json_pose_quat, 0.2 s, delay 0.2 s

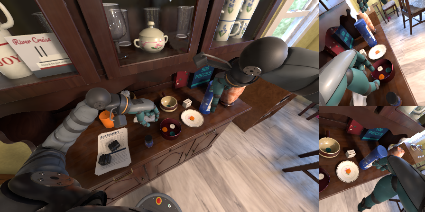R 478 -63 287, 0 0 -100, 100 0 0, 96, tips 15 -12 123, 21 106 124, 4 106 125, -13 107 122, -28 104 102. L 367 146 189, 5 -23 -97, -80 57 -18, 13, tips 16 -26 124, 16 -66 125, 6 -44 74, -10 -40 66, -22 -39 59. Camera 130 28 559, 65 23 -72, 33 -94 0
{"right": {"position": [0.478, -0.063, 0.287], "rotation": [0.000, 0.707, 0.707, -0.001], "gripper": 0.096, "thumb": [0.015, -0.012, 0.123], "index": [0.021, 0.106, 0.124], "middle": [0.004, 0.106, 0.125], "ring": [-0.013, 0.107, 0.122], "little": [-0.028, 0.104, 0.102]}, "left": {"position": [0.367, 0.146, 0.189], "rotation": [0.028, 0.447, -0.886, 0.116], "gripper": 0.013, "thumb": [0.016, -0.026, 0.124], "index": [0.016, -0.066, 0.125], "middle": [0.006, -0.044, 0.074], "ring": [-0.010, -0.040, 0.066], "little": [-0.022, -0.039, 0.059]}}

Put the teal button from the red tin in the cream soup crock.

{"right": {"position": [0.478, -0.063, 0.286], "rotation": [0.000, 0.707, 0.708, -0.001]}, "left": {"position": [0.411, 0.093, 0.129], "rotation": [0.038, 0.412, -0.908, 0.069], "gripper": 0.018, "thumb": [0.015, -0.023, 0.125], "index": [0.015, -0.070, 0.125], "middle": [0.006, -0.043, 0.074], "little": [-0.022, -0.039, 0.060]}}
